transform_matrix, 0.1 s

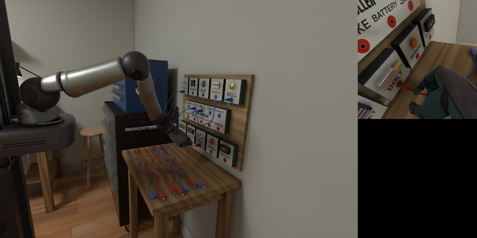R 699 25 99, 67 34 -67, 25 -94 -23, 6, tips 15 33 123, 16 64 125, 7 45 63, -10 43 56, -22 42 51. Base. Camera 199 -785 456, 46 86 -23, 89 -46 4
matrix: 0.705 0.246 0.665 0.699 0.011 -0.942 0.336 0.025 0.709 -0.229 -0.667 0.099; gripper: 0.006; thumb: 0.015 0.033 0.123; index: 0.016 0.064 0.125; middle: 0.007 0.045 0.063; ring: -0.010 0.043 0.056; little: -0.022 0.042 0.051
base: 0.000 0.000 0.000

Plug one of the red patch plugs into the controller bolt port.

matrix: 0.677 0.437 0.592 0.665 0.178 -0.878 0.444 0.050 0.714 -0.195 -0.672 0.102; gripper: 0.009; thumb: 0.015 0.030 0.124; index: 0.015 0.064 0.125; middle: 0.007 0.044 0.069; ring: -0.010 0.041 0.061; little: -0.021 0.039 0.055
